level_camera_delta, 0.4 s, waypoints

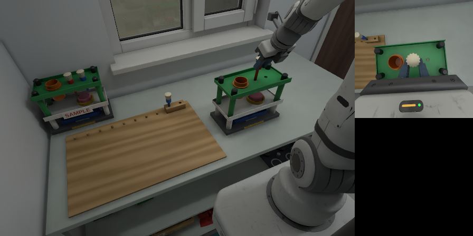R 286 413 701, -17 88 44, 93 0 37, 23. Base. Camera 674, -3 69 72, 100 5 0

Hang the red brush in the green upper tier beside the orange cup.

R500511500500499500490 B501500500
